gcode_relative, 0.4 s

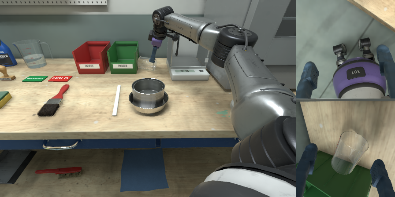R 628 -654 107, 44 -26 -86, -42 79 -46, 92. L 445 -9 296, 0 0 -100, 0 -100 0, 100. Camera 102 -63 346, 58 -59 -56, -72 -70 0

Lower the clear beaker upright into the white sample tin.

T1 G91 G1 X-3.3 Y2.3 Z-6.1 A7.3 B-1.5 C-5.9 S90.0
